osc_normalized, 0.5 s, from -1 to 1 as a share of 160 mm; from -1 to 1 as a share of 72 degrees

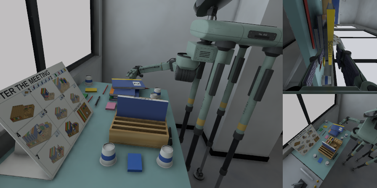R 586 -240 835, 17 99 0, 0 0 100, 36. Base. Camera 460 983 1269, 1 -91 -41, -99 -6 10

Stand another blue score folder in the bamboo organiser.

[0.041, 0.219, 0.005, 0.000, 0.000, 0.000, 0.40, 0.000, 0.000, 0.000]
